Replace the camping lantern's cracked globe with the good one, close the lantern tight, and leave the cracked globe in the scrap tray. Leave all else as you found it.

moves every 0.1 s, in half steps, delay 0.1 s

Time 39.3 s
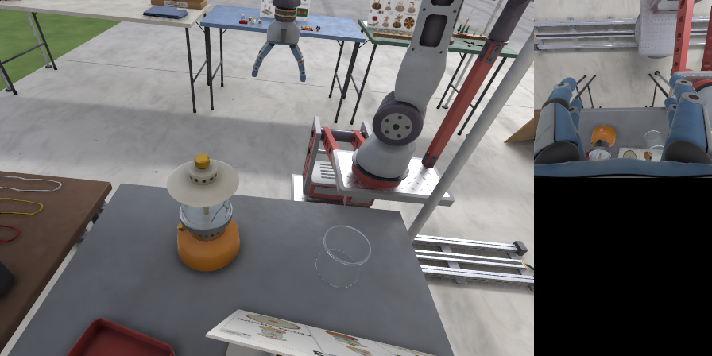C541 R521588471500600500600500493126t518426647i518574647m482574647r482426647e598490429

hold
B500496500
B500485500
B500470500
B500456500
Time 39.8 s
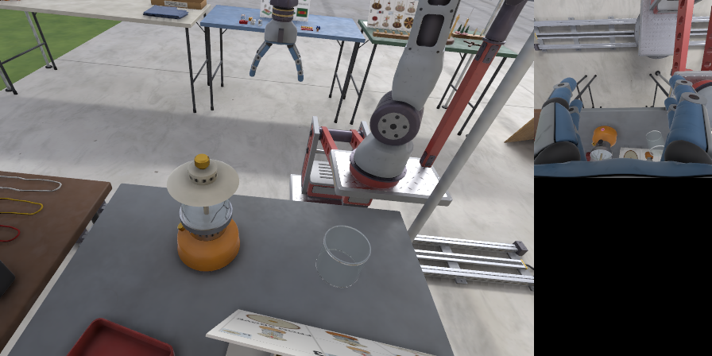C541 R516588471500600500600500493126t518426647i518574647m482574647r482426647e592490429

B500445500
B500438499
B500435499
B500437499
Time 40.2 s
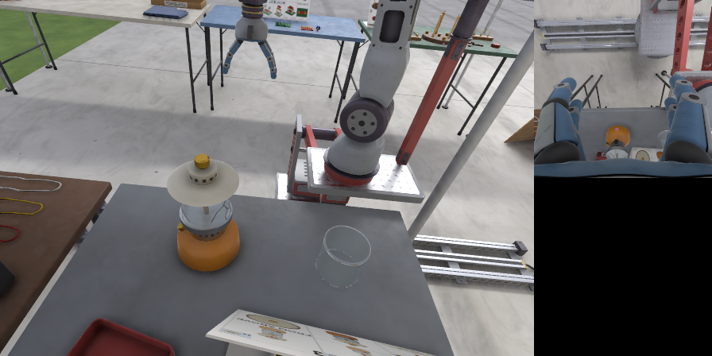C541 R491588473500600500600500492126t518426647i518574647m482574647r482426647e568490431

B500442500
B500451500
B500464500
B500479500
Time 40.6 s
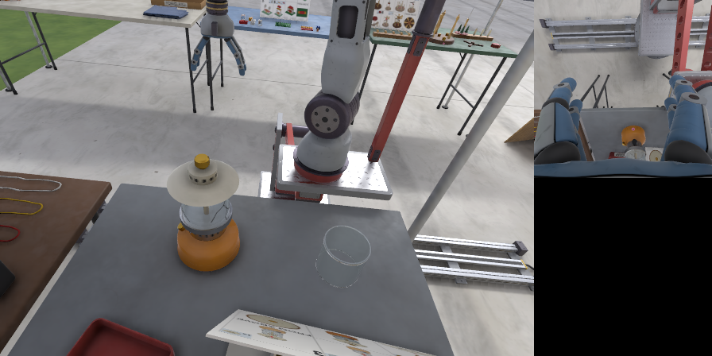C541 R471588474500600500600500492126t518426647i518574647m482574647r482426647e547490432

hold
hold
hold
hold
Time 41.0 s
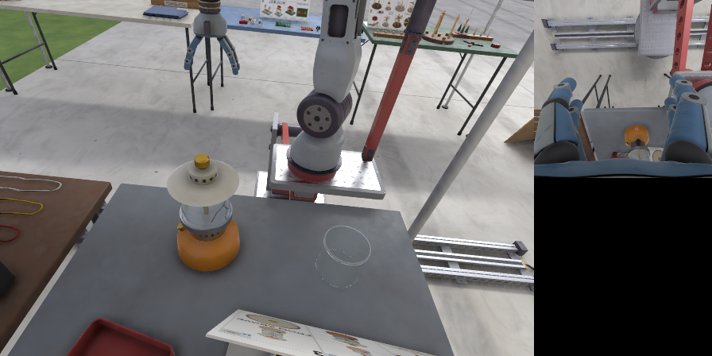C541 R469588475500600500600500492126t518426647i518574647m482574647r482426647e546490432

hold
R500490496500496500500t500501500i500499500m500499500r500501500
R498480487500492500500t500504500i500496500m500496500r500504500
R493468467500484500500t500508500i500492500m500492500r500508500
R488462442500476500500t500510500i500491500m500491500r500509500
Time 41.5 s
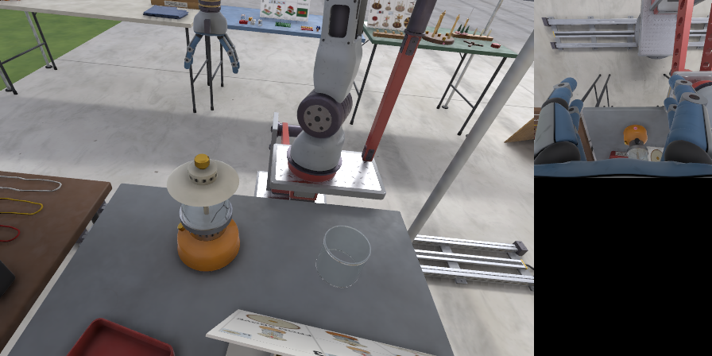C541 R469585473500600500600500496125t518429647i518571647m482571647r482429647e548490431

R485462417500470500500t500510500i500490500m500490500r500510500
R487466402498466499500t500508500i500490500m500490500r500510500
R489472394498464499500t500506500i500489500m500489500r500511500
R490476391498462499500t500505500i500489500m500489500r500511500
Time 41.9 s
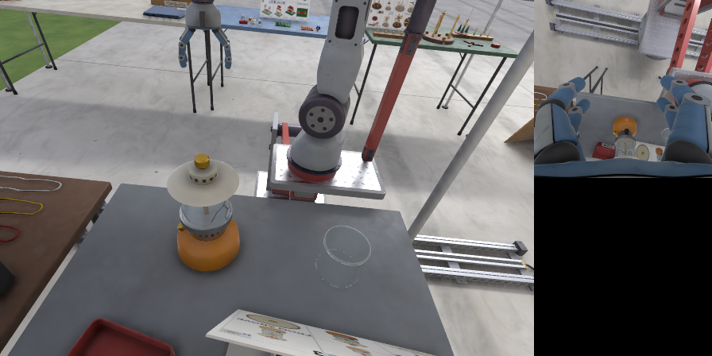C541 R466578456500600500598500518100t518442647i518558647m482558647r482442647e553489429

R493480390498462499500t500506500i500489500m500489500r500511500
R496482389498462499500t500507500i500496500m500496500r500504500
R500484389498462499500t500508500i500496500m500496500r500504500
R503486388497462501500t500505500i500500499m500500499r500500499
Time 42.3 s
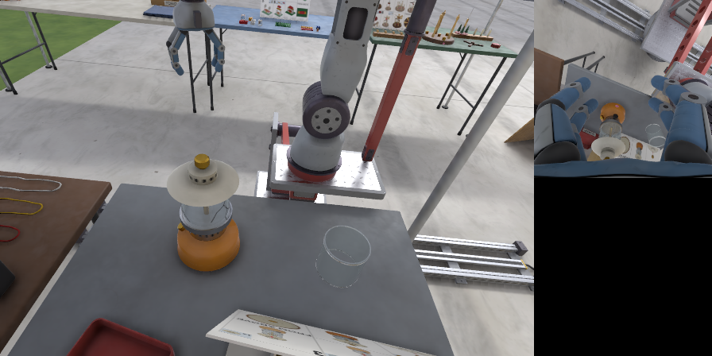C541 R465574433501600501590499543082t518449647i518547647m482547647r482453647e556490429

R508488388497462501500t500506500i500484499m500484499r500516499
R512490388498462499500t500498500i500499500m500499500r500501500
R515492388498462499500t500500499i500501500m500501500r500499500
R516492389498464499500t500501499
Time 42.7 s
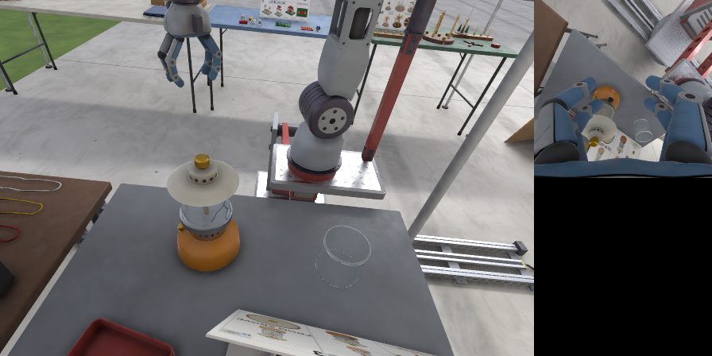C541 R466571411500600501576499566071t518453647i518541647m482541647r482459647e556490430

R521492389498464499500t500503500
R524494391498462499500
R529496391497462501500
R531498392498462499500
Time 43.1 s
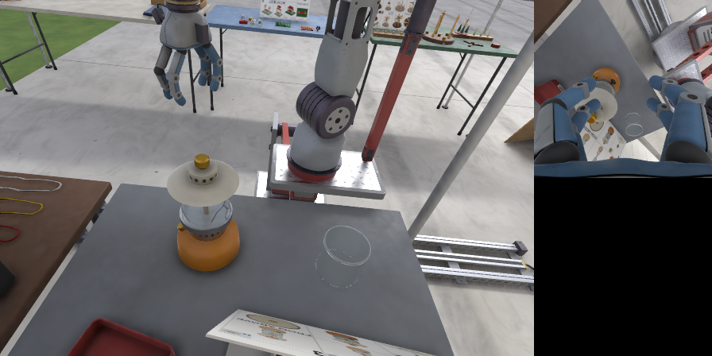C541 R471570388500600501556499583073t518456647i518544647m482544647r482456647e553489430

R534498394498462499500
R536498395498464499500
R537500406498468499500
R532502419498472499500
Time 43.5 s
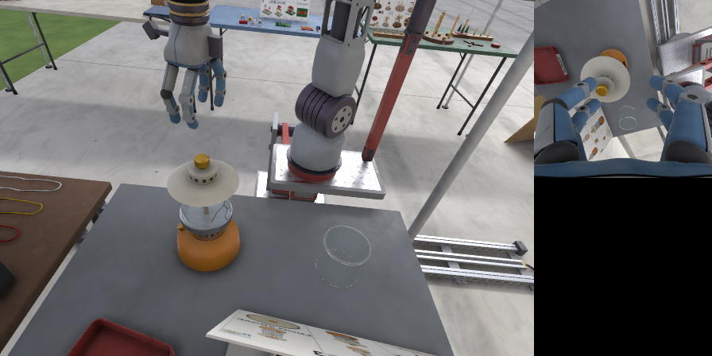C541 R478569367500600501533499594073t518456647i518544646m482544646r482456646e548490426

R524500442498480499500
R515500463498488499500
R508500484498494499500
hold
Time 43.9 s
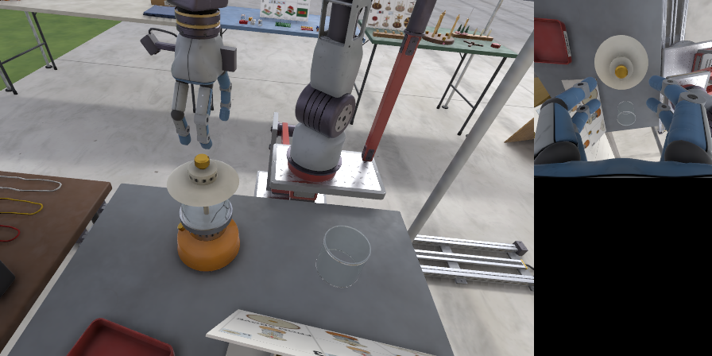C541 R482569356500600501521499598073t518456647i518544646m482544646r482456646e546490423

hold
hold
R500510500t500503500i500496500m500496500r500504500
R502522501t500507500i500493500m500493500r500507500
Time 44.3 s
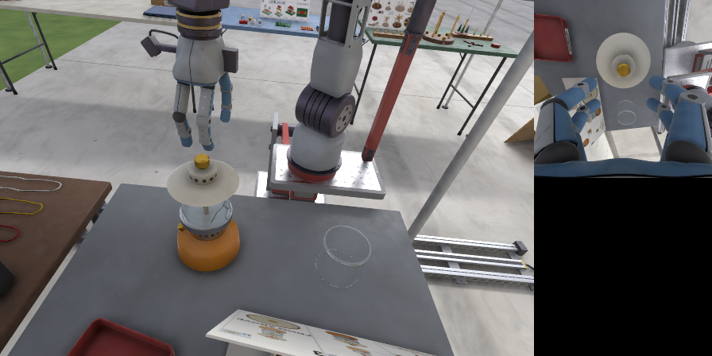C541 R482570356500600500520500598071t518456647i518544646m482544646r482456646e546490423

R504544502t500510500i500490500m500490500r500510500
R504560502t500511500i500489500m500489500r500511500
R502570501t500511500i500488500m500488500r500512500
R502566501t500511500i500488500m500488500r500512500
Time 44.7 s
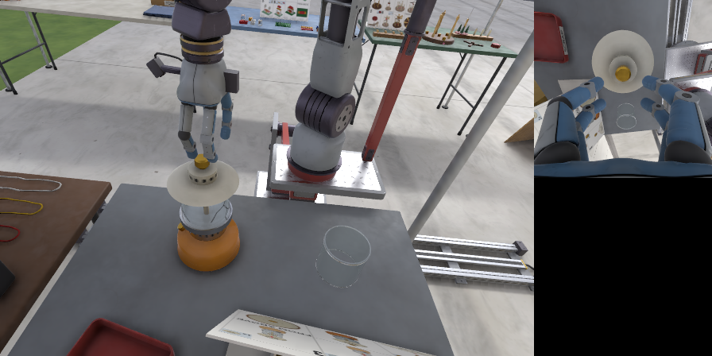C541 R483581356500600500520499598046t518469647i518532647m482532647r482468647e545490421

R500550500t500511500i500488500m500488500r500512500
R500534500t500511500i500488500m500488500r500512500
Rt500506500i500490500m500490500r500510500
Rt500501500i500500499m500495500r500505500
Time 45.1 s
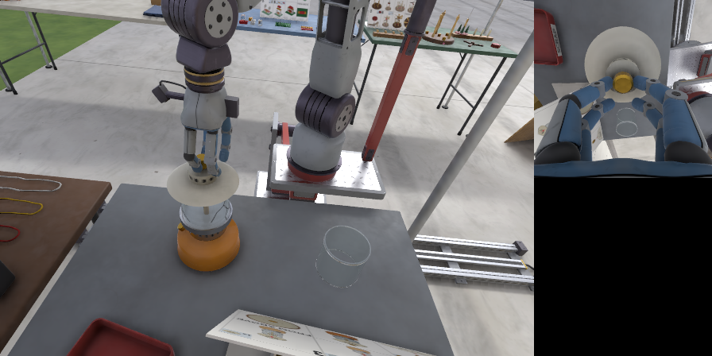C541 R483589356500600500520500598024t518480647i518520647m482518647r482482647e543490420

R500500500t500507497i500491496m500493497r500507497
R500502500t500520492i500473488m500477489r500523489
Rt500530484i500459477m500464477r500536477
Rt500534481i500455472m500467477r500533477
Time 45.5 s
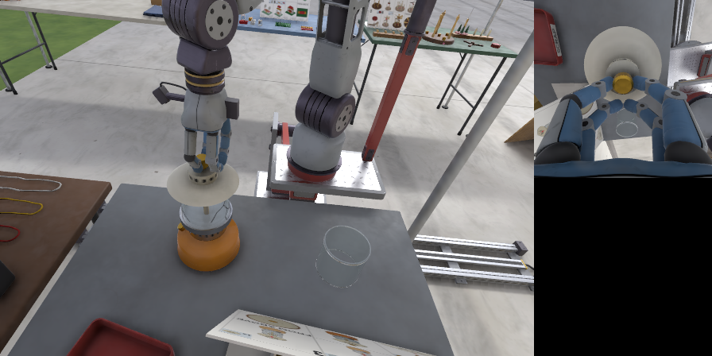C541 R483589356500600500520500598021t518482646i518519646m482505642r482495642e543490420

Rm500470480r500530480
Rt500532482i500456473m500471481r500529481
Rm500472481r500528481
Rt500531483i500457474m500472481r500528481
R499500502500496500500
R501502503500490500500
R500502504500480500500i500458475m500473482r500527482
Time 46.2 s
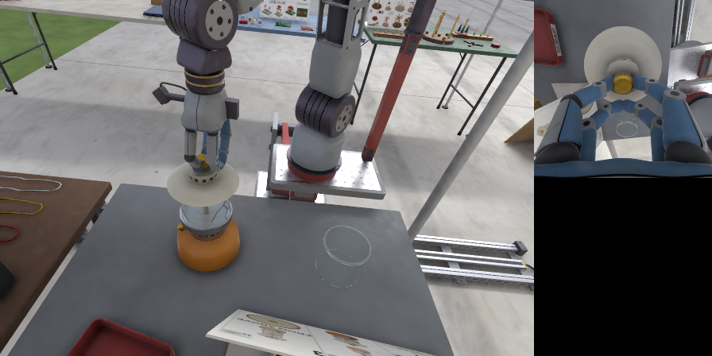C541 R483589356500600500518500598020t519483646i518519646m482505642r482495642e543490420

R499502506500466500500
R500502509500452500500
R500502509500442500500
R499500511500440500500
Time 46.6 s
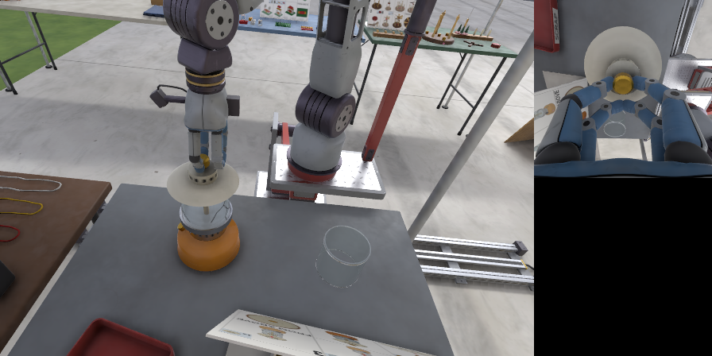C541 R483589358500600500492500600020t519483646i518519646m482505642r482495642e544490421

R497498510500446500500
R497498505500466500500
hold
hold
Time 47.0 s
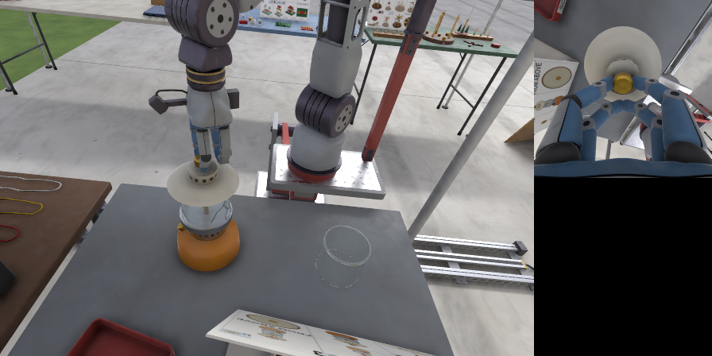C541 R483589359500600500462500593020t519483646i518519646m482505642r482495642e544490421

hold
R498500504500478500500
R496500507500454500500
R492500511500422500500
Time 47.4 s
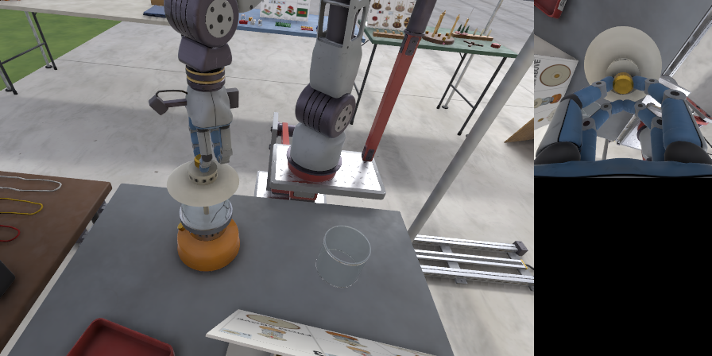C541 R483589359500600500453500588020t519483646i518519646m482505642r482495642e544490421

R487500511500400500500
R484498509500386500500
R482498508500384500500
R482500504500384500500
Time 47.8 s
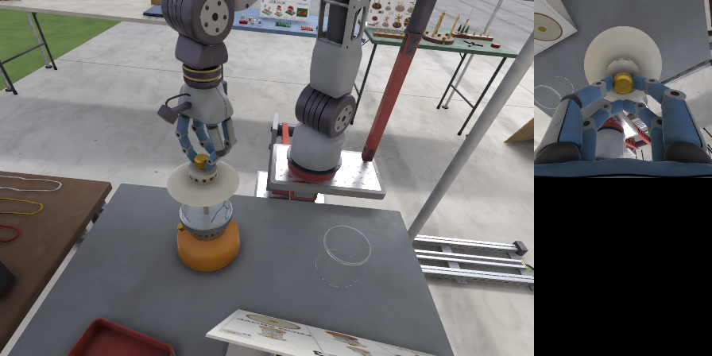C541 R480589361500600500407500537020t519483646i518519646m482505642r482495642e543490421

R479500500500384500500
R480500496500384500500
R481500492498384499500
R483500489498384499500
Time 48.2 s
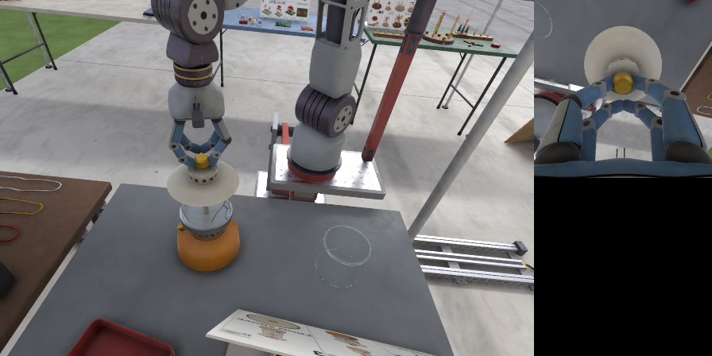C541 R477589362500600500409500458020t519482646i518519646m482505642r482495642e541490420

R487500486500384500500
R491500484500382500500
R493500483500382500500
R497500480498384499500
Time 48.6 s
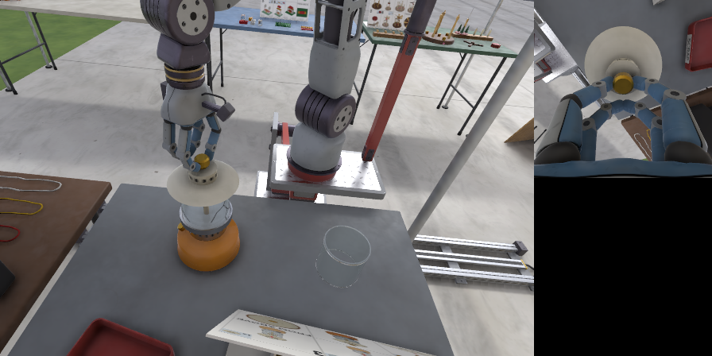C541 R474589359500600500469500405020t519483646i518519646m482505642r482495642e539491417

R501500480500384500500
R505500482500384500500
R507498483500384500500
R510498485498384499500
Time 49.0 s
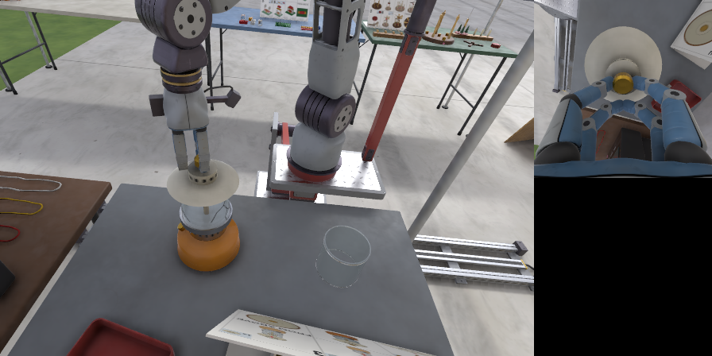C541 R475589355500600500548500412020t519483646i518519646m482505642r482495642e538491416

R514500487498384499500
R516500491498384499500
R518500496500384500500
R519500499500382500500
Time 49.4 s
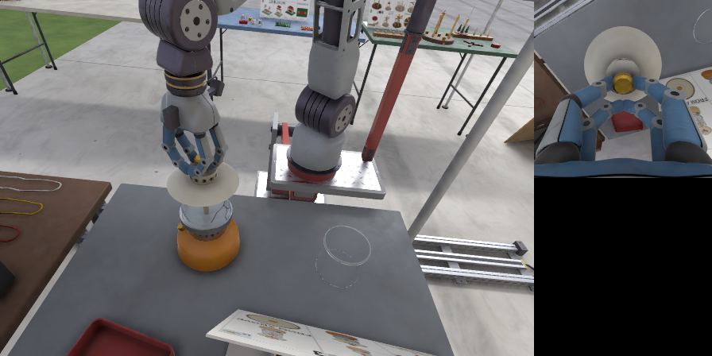C541 R477589353500600500597500475020t519483646i518519646m482505642r482495642e539491416

R518500500500386500500
R514500503500408500500
R511498506500434500500
R505498503500464500500
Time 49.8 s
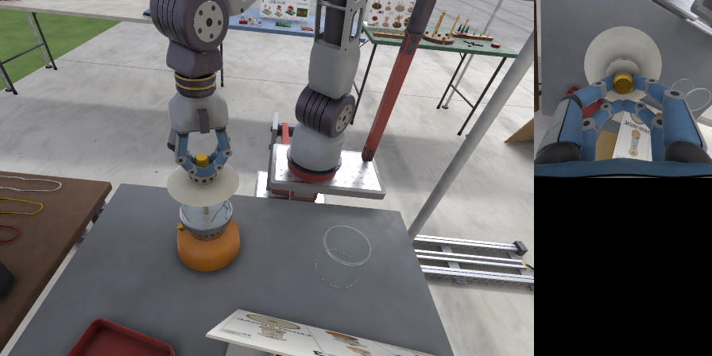C541 R480589353500600500590500544020t519483646i518519646m482505642r482495642e541491417

R502500501500486500500
hold
Ri501458476
Rt500524489i501467484m500479488r500521488
R500500500500504500500t500508497i500488496m500492496r500508496
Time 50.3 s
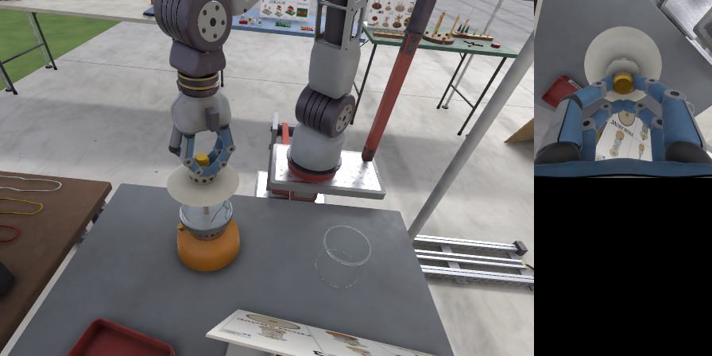C541 R481589353500600500584500554020t519483646i518519646m482505642r482495642e541491417

R500500500500510500500t500499500i500499500m500499500r500501500
R496500498500528500500i500501500m500501500r500499500
R492500498500552500500
R488500498500582500500t500500499m500500499r500500499
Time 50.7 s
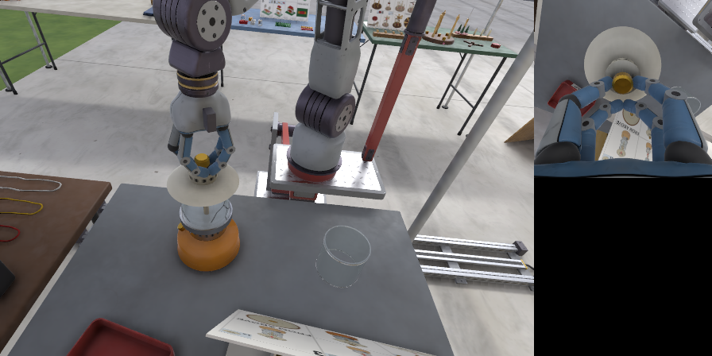C541 R480588353500600500593500537025t519480647i518521647m482507643r482493643e540491417

R485500499500604500500t500498500i500502500m500502500r500498500
R482500500500616500500t500494500i500506500m500510502r500490502
R482500504500620500500t500493500i500507500m500514503r500486503
R485500508500620500500t500496500i500504500m500514503r500486503
